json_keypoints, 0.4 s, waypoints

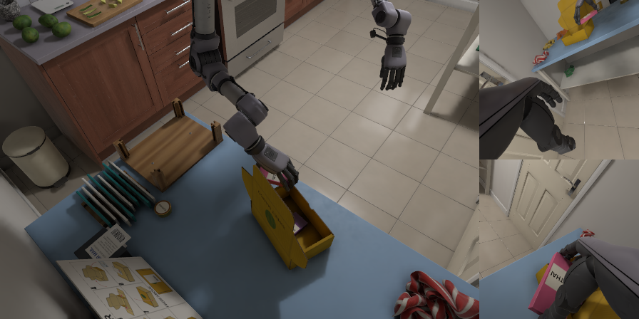R 427 -243 120, 3 3 -100, 78 62 4, 96, tips 15 -17 120, 26 104 125, 5 105 125, -16 102 121, -39 97 106. L 271 372 126, 4 -3 -100, -79 62 -5, 68, tips 15 -5 124, 24 -88 126, 5 -88 126, -15 -89 122, -37 -88 109. Base. Camera 926 -610 963, -57 27 -78, 50 87 -6
{"right": {"points": [422.6, -245.8, 240.1, 381.5, -279.0, 117.7, 471.9, -206.5, 122.6], "thumb": [14.9, -17.4, 119.6], "index": [25.8, 104.2, 124.7], "middle": [5.0, 105.3, 124.7], "ring": [-15.8, 102.3, 121.3], "little": [-38.6, 96.9, 105.9]}, "left": {"points": [266.0, 375.6, 245.6, 236.4, 399.2, 123.5, 305.9, 344.7, 128.1], "thumb": [15.1, -4.9, 124.4], "index": [24.3, -88.2, 125.5], "middle": [5.0, -88.4, 125.5], "ring": [-14.5, -88.5, 121.8], "little": [-36.7, -88.2, 109.3]}, "base": [0.0, 0.0, 0.000]}

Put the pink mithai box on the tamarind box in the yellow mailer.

{"right": {"points": [493.1, -237.6, 240.8, 444.0, -247.0, 118.2, 553.9, -227.3, 123.6], "thumb": [14.0, -11.4, 121.3], "index": [25.0, 94.9, 127.3], "middle": [5.0, 105.4, 124.6], "ring": [-15.8, 97.9, 122.1], "little": [-38.4, 97.1, 106.2]}, "left": {"points": [266.1, 375.6, 245.7, 236.4, 399.1, 123.5, 305.9, 344.6, 128.2], "thumb": [15.1, -4.6, 124.4], "index": [24.2, -88.4, 125.5], "middle": [5.0, -88.5, 125.6], "ring": [-14.4, -88.7, 121.8], "little": [-36.5, -88.2, 109.3]}, "base": [0.1, 0.1, 0.000]}
